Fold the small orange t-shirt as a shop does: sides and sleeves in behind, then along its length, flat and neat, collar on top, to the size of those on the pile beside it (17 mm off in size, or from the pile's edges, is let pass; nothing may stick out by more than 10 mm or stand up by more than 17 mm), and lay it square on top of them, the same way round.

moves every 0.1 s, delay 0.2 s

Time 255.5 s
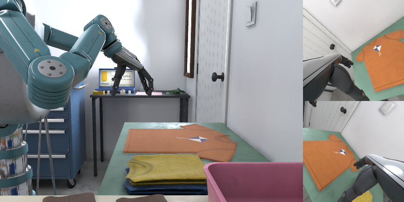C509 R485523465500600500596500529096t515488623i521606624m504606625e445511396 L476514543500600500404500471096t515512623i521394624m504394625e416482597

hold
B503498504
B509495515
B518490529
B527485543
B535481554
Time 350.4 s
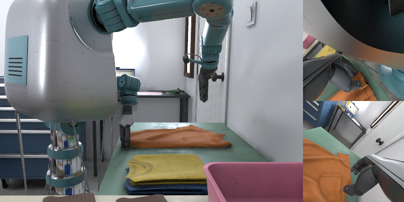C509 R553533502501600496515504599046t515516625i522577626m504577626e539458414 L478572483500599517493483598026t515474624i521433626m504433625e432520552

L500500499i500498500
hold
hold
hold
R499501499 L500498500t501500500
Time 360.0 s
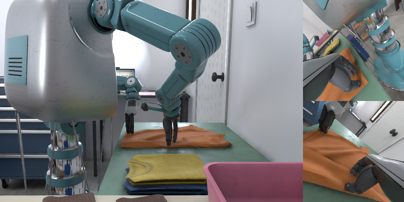C509 R520573491500600500529500596032t515524625i521570625m504570625e527488406 L478574531500600500495500600022t515471624i521434625m504434625e415516581

hold
L500501501
R500501500t500499499 L499501502
L499501504
R500502500 L499502505
L499502506
R500502500t500502500i500499500m500499500 L499501507
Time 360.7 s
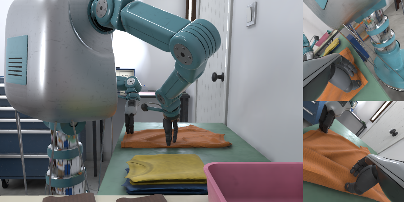C509 R520573491500600500529500596032t515523624i521570625m504570625e527489406 L478574532500600500495500600022t515471624i521434625m504434625e414516581

Rt500507499i500496499m500497499 L499501507t500501501m500500501
Rt501511498i500493499m500496499 L499502506i500500501
R500501500 L498502506
Rt500504500 L498502507
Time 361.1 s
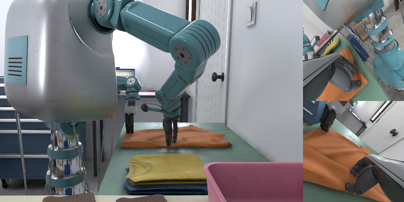C509 R520574491500600500529500596023t516529623i521566624m504568624e527489406 L477574535500600499495501600022t515472624i521434625m504434626e414515582

R500501500t500499501i500499500m500499500 L498502507m499501500
Rt499497501i500501500 L499502507
R500501500m500499501 L499502507t500501500
R500502500t499497501i500501501 L498502506i500501500
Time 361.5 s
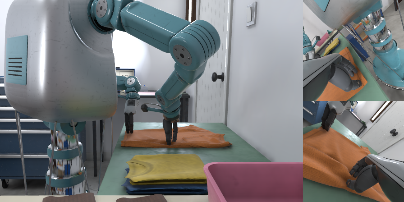C509 R520574491500600500529500596018t516532623i521564624m504566624e527489406 L477574537500600499495501600023t515472625i521434626m504434626e413515583

L499502505i500501499
Rt500497501 L499502503m501501499
R500501499500500501500m500499500 L500502502
hold
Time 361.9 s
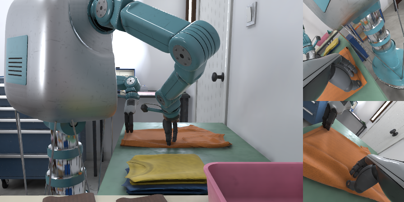C509 R520574491500600500529500596020t515530624i521564625m504566625e527489406 L476574539500600499495501600023t515472625i521435625m503434626e412515584

hold
R500502500 Lm500499500
hold
R500499500
R500497500
R500493500500501500500t500498500i500502500m500501500
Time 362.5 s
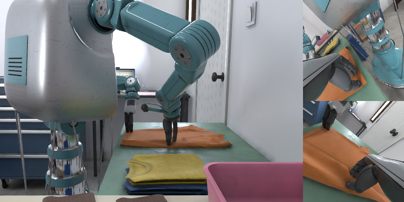C509 R520574491500600500529500596020t516529624i521564625m504565625e527489406 L476574539500600500495500600022t515472625i521435625m504434625e412514584

R501490501500502500500t500497500i500503500m500503500
R501488502500502500500t500495500i500506500m500506500 Lm500500501
R502486503500503500500t500497500i500503500m500503500
R502485504500503499500t500496500i500504500m500504500 Li501499501
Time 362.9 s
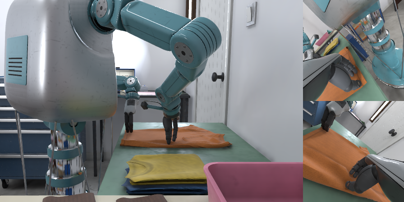C509 R520570492500600500531500595027t515526624i521568625m504568625e528486406 L476574539500600500495500600022t515472625i521435625m504434625e412514584

R503485506500504499500 Lt500500499
R505487509500507500500
R506489512500510500500t500498500i500502500m500502500 Li500499500
R508489518500512500500 Lt500500501
